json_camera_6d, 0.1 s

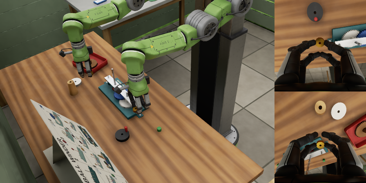R -236 -86 1364, 10 74 66, -15 -65 75, 8, tips 18 -13 145, 18 11 145, -18 19 146, -18 -18 146. L 10 59 1171, 9 74 66, -41 -58 71, 19, tips 18 16 147, 18 -19 146, -18 -6 142, -18 6 142. Base. Camera 1780, -10 -74 -67
{"right": {"position": [-0.236, -0.086, 1.364], "rotation": [-0.984, 0.174, -0.047, -0.150, -0.648, 0.747], "gripper": 0.008, "thumb": [0.018, -0.013, 0.145], "index": [0.018, 0.011, 0.145], "middle": [-0.018, 0.019, 0.146], "ring": [-0.018, -0.018, 0.146]}, "left": {"position": [0.010, 0.059, 1.171], "rotation": [-0.909, 0.335, -0.249, -0.407, -0.580, 0.705], "gripper": 0.019, "thumb": [0.018, 0.016, 0.147], "index": [0.018, -0.019, 0.146], "middle": [-0.018, -0.006, 0.142], "ring": [-0.018, 0.006, 0.142]}, "base": [0.000, 0.000, 0.000]}

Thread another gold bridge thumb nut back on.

{"right": {"position": [-0.200, -0.090, 1.363], "rotation": [-0.868, 0.391, -0.304, -0.485, -0.546, 0.683], "gripper": 0.000, "thumb": [0.018, -0.007, 0.142], "index": [0.018, 0.003, 0.141], "middle": [-0.018, 0.005, 0.140], "ring": [-0.018, -0.003, 0.140]}, "left": {"position": [0.000, 0.018, 1.218], "rotation": [-0.676, 0.545, -0.496, -0.730, -0.401, 0.554], "gripper": 0.004, "thumb": [0.018, 0.003, 0.141], "index": [0.018, 0.001, 0.138], "middle": [-0.018, 0.003, 0.138], "ring": [-0.018, -0.001, 0.138]}, "base": [0.000, 0.000, 0.000]}
